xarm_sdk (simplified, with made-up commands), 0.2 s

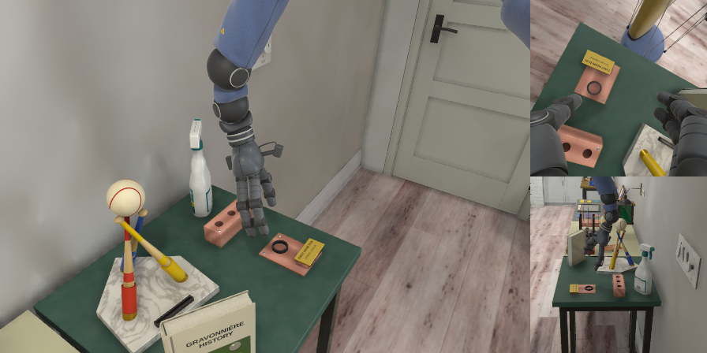R 167 -788 156, -12 37 -92, 67 72 20, 125, tips 0 -74 177, 15 73 178, -15 73 178. Base. Camera 532 -147 758, -41 -72 -56, -87 49 1
arm.set_servo_cartesian([166.6, -787.5, 155.7, 167.9, -19.3, 141.2])
arm.set_gripper_position(695)
arm.move_thumb(0.0, -74.0, 176.5)
arm.move_index(15.2, 73.0, 177.9)
arm.move_middle(-15.2, 72.9, 177.9)
base.move(0.0, 0.0, 0.0)

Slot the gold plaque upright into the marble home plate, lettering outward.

arm.set_servo_cartesian([140.3, -786.8, 133.7, 168.7, -28.3, 138.4])
arm.set_gripper_position(692)
arm.move_thumb(0.0, -73.5, 176.4)
arm.move_index(15.2, 72.2, 177.9)
arm.move_middle(-15.2, 72.0, 177.9)
